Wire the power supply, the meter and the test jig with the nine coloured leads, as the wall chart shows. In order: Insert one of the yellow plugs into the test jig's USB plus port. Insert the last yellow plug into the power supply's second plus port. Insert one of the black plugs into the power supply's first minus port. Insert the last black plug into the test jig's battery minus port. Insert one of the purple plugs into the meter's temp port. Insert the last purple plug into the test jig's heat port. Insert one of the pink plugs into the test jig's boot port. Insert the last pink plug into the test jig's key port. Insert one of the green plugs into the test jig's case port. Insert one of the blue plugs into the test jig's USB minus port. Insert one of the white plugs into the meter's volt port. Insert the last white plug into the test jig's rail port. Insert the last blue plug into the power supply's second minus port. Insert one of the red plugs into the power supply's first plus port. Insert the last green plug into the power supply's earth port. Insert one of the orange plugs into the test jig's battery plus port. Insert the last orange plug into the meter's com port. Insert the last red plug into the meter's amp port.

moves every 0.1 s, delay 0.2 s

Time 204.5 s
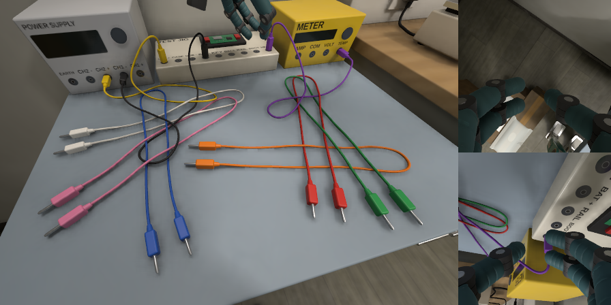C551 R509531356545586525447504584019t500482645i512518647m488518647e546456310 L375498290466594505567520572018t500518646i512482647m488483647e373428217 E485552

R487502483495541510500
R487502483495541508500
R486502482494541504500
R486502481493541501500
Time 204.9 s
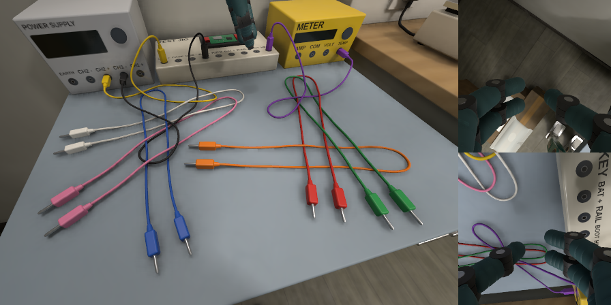C551 R504531348532595496503503600019t500482645i512518647m488518647e545459309 L375498290466594505567520572018t500518646i512482647m488483647e373428217 E485552

R485502479493541499500
R485502478493541496500
R484503478493540494500
R484503477492540492500
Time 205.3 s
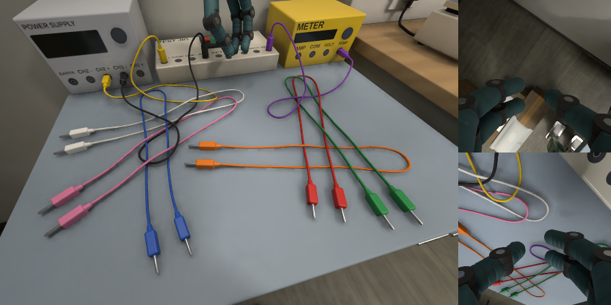C551 R498532339519594471559513579019t500482645i512518647m488518647e543464309 L375498290466594505567520572018t500518646i512482647m488483647e373428217 E485552

R484503477491539490500
R483502477490539488500
R483503476490538486500
R483503476490537484500
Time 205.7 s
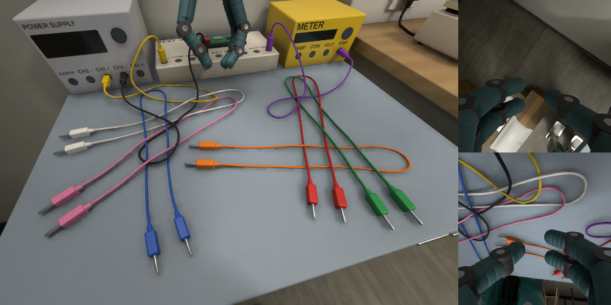C551 R490533329506588452595510531019t500482645i512518647m488518647e542468308 L375498290466594505567520572018t500518646i512482647m488483647e373428217 E485552

R483502475490536483500
R483502475490536482500
R483503475489535481500
R483503475488535480500
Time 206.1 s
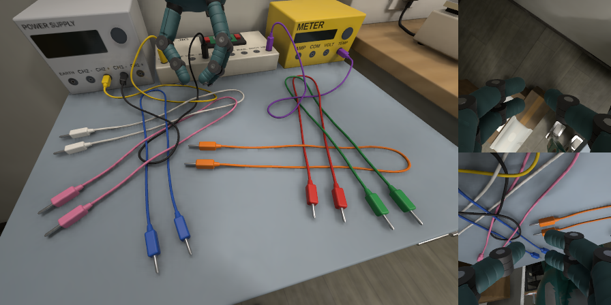C551 R483534318495579439597489476019t500482645i512518647m488518647e543471308 L375498290466594505567520572018t500518646i512482647m488483647e373428217 E485552

R483503475488534479500e507501502
R483502475489533478500
R485501479490528480500
R489501484492521485500
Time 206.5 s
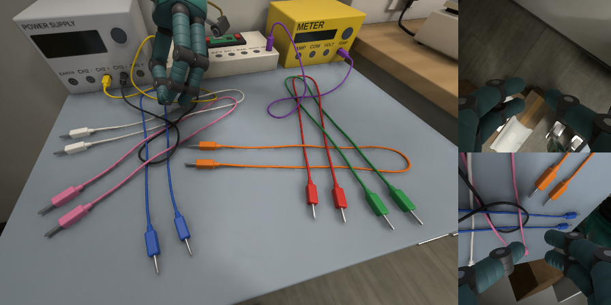C551 R475534307484572432566457438019t500482645i512518647m488518647e546473308 L375498290466594505567520572018t500518646i512482647m488483647e373428217 E485552

R491501487494517488500
R492502488494516489500
R492501488494516489500
R492501488493516488500
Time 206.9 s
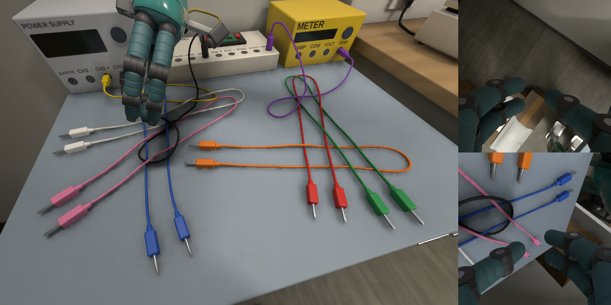C551 R470535300477568430529437428019t500482645i512518647m488518647e547473309 L375497290466594505567520572018t500518646i512482647m488483647e373428217 E485552

R491500488494516488500
R491501488495516488500
R492501488494516488500
R493501488493515488500
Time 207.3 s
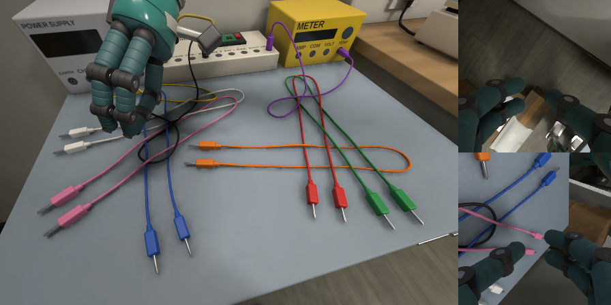C551 R466535294473566430500427431019t500482645i512518647m488518647e548472309 L375498290466594505567520572018t500518646i512482647m488483647e373428217 E485552

R493501488494515488500
R492500489495516488500
R492500489494516489500
R493501489493516489500
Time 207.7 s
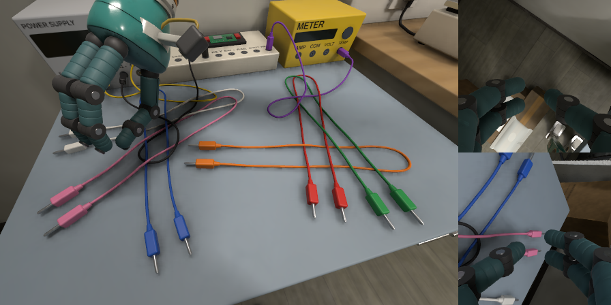C551 R462536289468565431471424441019t500482645i512518647m488518647e548470309 L375498290466594505567520572018t500518646i512482647m488483647e373428217 E485552

R493501490494516488500
R493501490495516488500
R493501490494516489500
R494501490493516489500
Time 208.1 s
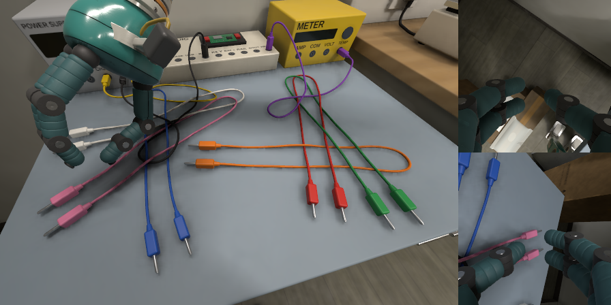C551 R459536285464565434446427458019t500482645i512518647m488518647e548468309 L375498290466594505567520572018t500518646i512482647m488483647e373428217 E485552

R494501490494517489500
R494500490495517488500
R495500492495515490500
R496501494494513493500
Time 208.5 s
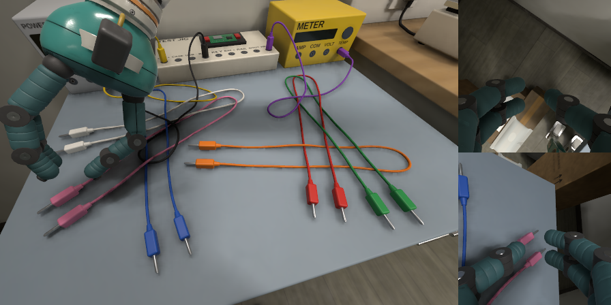C551 R456536280459566437426435480019t500482645i512518647m488518647e547464310 L375498290466594505567520572018t500518646i512482647m488483647e373428217 E485552

R496502495493511494500
R497502495494511494500
R496501494496511493500
R496501495497511492500
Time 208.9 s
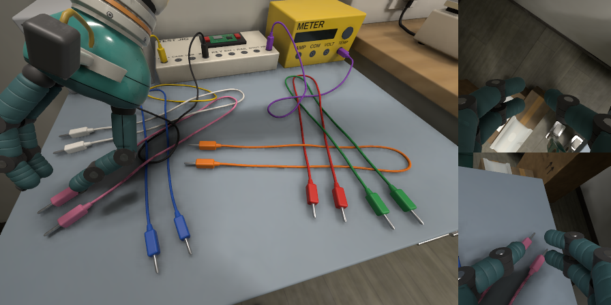C551 R454537277455566440417445501019t500482645i512518647m488518647e546461310 L375498290466594505567520572018t500518646i512482647m488483647e373428217 E485552

R497503495495512492500
R498505495493512493500
R498506496493512493500
R497506496494512493500
